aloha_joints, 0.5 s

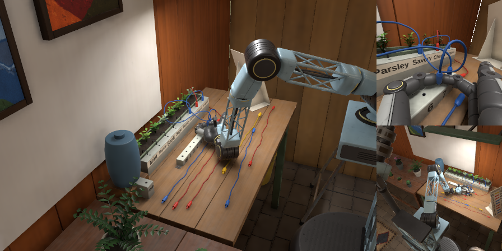R joints -30 67 -12 106 74 -74 85, 795 -1 846, 68 -73 -6, -73 -68 1, 5, tips 0 -16 156, 30 102 174, 0 12 159, -30 95 177. Torso joints 508. Base. Camera 168 1403 1750, 40 -76 -51, -90 -44 -3
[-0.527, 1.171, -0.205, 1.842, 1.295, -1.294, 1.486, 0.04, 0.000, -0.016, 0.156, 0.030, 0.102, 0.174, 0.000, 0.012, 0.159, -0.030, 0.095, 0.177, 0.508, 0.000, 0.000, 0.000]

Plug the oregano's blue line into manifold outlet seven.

[-0.526, 1.170, -0.207, 1.840, 1.294, -1.295, 1.484, 0.00, 0.000, -0.004, 0.150, 0.030, 0.108, 0.170, 0.000, -0.009, 0.147, -0.030, 0.095, 0.177, 0.508, 0.000, 0.000, 0.000]
